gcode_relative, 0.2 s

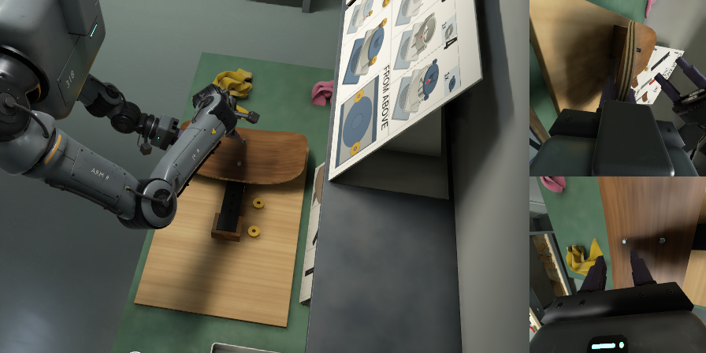R 342 221 158, 20 43 -88, 10 -91 -41, 44. L 238 201 74, 93 0 -37, 37 0 93, 13. Base. Camera 516 -752 1349, -5 57 -82, 99 15 5

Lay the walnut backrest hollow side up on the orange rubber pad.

T2 G91 G1 X-0.5 Y0.1 Z0.1 A0.0 B0.0 C0.0 S43.4
